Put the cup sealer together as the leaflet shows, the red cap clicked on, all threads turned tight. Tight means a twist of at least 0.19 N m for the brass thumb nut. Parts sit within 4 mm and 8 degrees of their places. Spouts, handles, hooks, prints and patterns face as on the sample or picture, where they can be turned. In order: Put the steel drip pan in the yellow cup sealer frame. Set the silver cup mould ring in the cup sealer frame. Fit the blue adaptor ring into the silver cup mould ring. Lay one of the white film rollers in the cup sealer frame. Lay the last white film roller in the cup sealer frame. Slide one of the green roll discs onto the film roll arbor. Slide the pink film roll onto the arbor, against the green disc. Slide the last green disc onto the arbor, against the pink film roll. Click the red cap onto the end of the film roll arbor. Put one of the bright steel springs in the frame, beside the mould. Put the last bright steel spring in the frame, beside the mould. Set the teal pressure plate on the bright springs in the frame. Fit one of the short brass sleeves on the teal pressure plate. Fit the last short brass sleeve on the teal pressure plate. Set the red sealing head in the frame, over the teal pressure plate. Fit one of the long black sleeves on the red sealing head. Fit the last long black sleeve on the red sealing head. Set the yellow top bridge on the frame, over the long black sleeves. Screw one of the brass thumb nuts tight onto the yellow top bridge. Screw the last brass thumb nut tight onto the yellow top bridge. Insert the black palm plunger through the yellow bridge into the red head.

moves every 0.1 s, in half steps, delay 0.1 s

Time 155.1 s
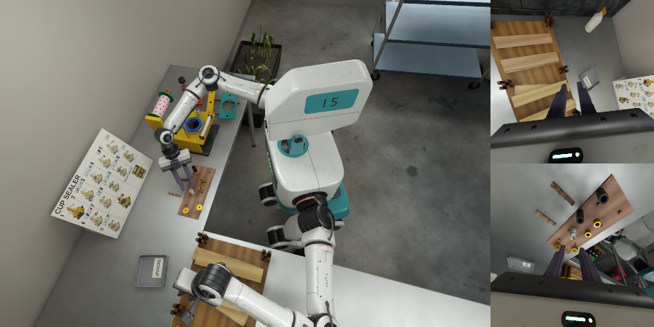C562 R409781366517587453594499533035e443706456 L433726257450586491418456536025e528700234

hold
hold
hold
hold
hold
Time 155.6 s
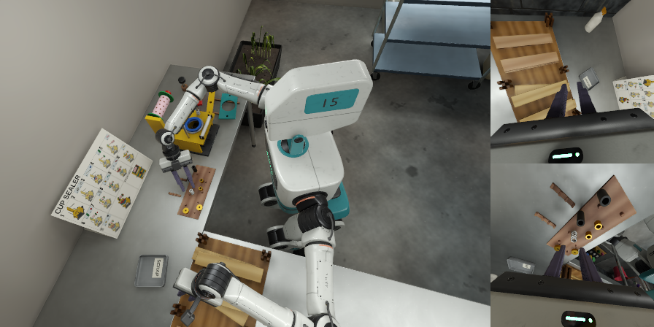C562 R409781367517587453594500533035e443706456 L433726257450586491418456536025e528700234

hold
R501512501
R501528501
R501542501
R501548501e497518497
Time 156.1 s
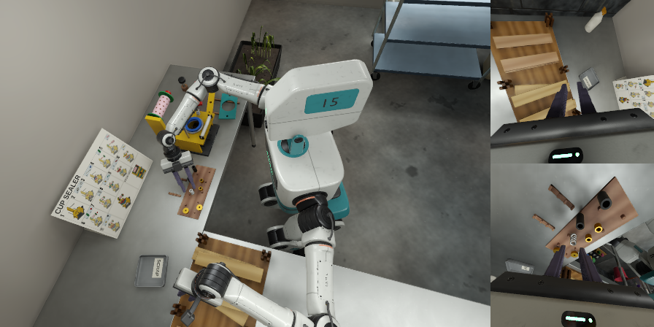C562 R409787367517587453594500533035e443709456 L433726257450586491418456536025e528700234

R501542501e496512493
R500528500e499512499
R500514500e500504500
hold
hold
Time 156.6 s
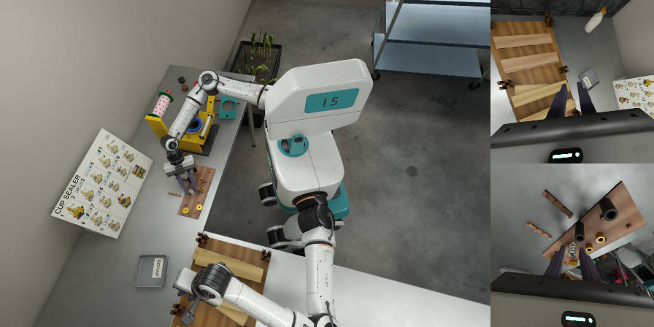C562 R410794367517587453594500533035e442711455 L433726257450586491418456536025e528700234

R500498500501500501465
hold
hold
hold
hold
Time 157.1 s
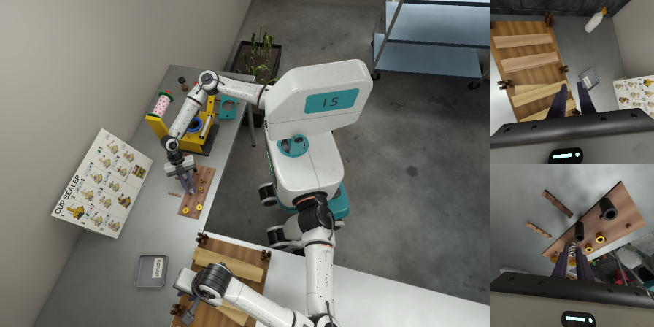C562 R410793367516587453594500533018e442710455 L433726257450586491418456536025e528700234

hold
hold
hold
hold
hold
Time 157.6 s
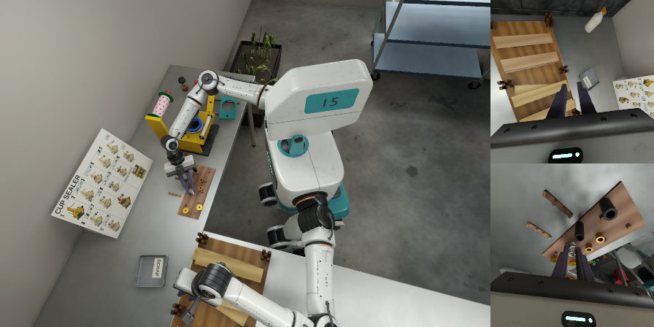C562 R410793367516587453594500533018e442710455 L433726257450586491418456536025e528700234

hold
hold
hold
hold
hold
